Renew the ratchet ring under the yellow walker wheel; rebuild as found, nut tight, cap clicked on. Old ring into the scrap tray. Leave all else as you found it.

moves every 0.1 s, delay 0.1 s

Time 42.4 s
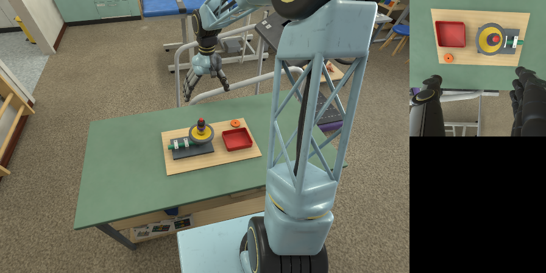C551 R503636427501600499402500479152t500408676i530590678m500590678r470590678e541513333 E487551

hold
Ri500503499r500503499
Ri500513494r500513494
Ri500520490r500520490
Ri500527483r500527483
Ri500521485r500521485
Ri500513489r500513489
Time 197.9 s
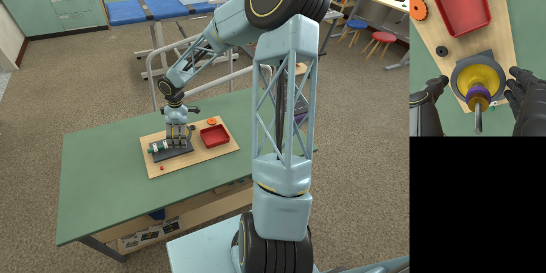C550 R472676408500600500498500400128t500423676i530575678m500574679r470574678e538527358 E480550

Rt500502500i500496500m500496500r500496500
Rt500503500i500496500m500496500r500496500
Rt500503500i500496500m500496500r500496500
Rt500503500i500496500m500496500r500496500
Rt500503500i500496500m500501500r500496500
R500500500t500503500i500496500r500496500
Rt500503500i500496500r500496500
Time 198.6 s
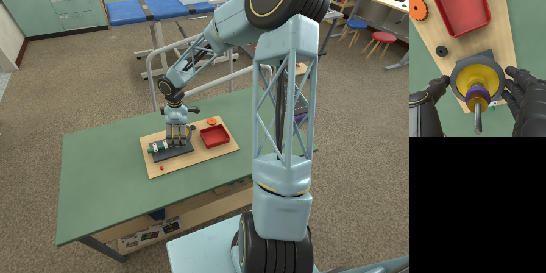C550 R472676408500600500498500400119t500428676i530567678m500571678r470567678e538527358 E480550

Rt500499500i500496500r500496500
Ri500495500r500496500
Ri500495500r500496500
Ri500495500r500495500
Rt500505500i500499500m500499500r500499500
Rt500512500i500497500m500496500r500497500
Rt500518501i500494501m500493501r500494501
Ri500492500m500493501r500492500
Rt500517501i500489500m500491501r500489500
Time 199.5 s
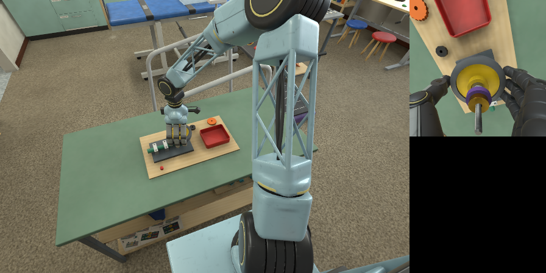C550 R472676408500600500498500400116t500431676i530562678m500570678r470562678e538527358 E480550

hold
Rr500490500
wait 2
R500494500
R500488500
R500478500
R500470500
R500461500
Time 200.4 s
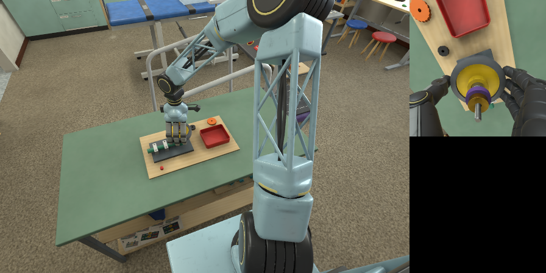C550 R472672408500600500498500400115t500431676i530561678m500569678r470561678e539525356 E480550

R500456500
R500455500
R500458500
R499463500
R499470500
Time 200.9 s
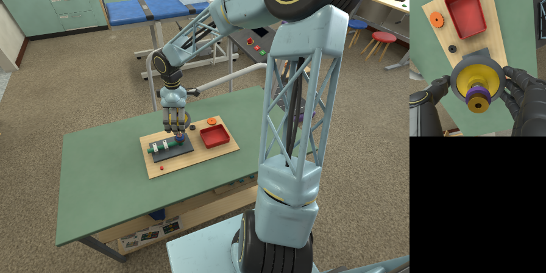C550 R471652408500600500498500400115t500431676i530561678m500569678r470561678e543517344 E480550

R494481500
R487490500
R478498500
R471503500
R469504501
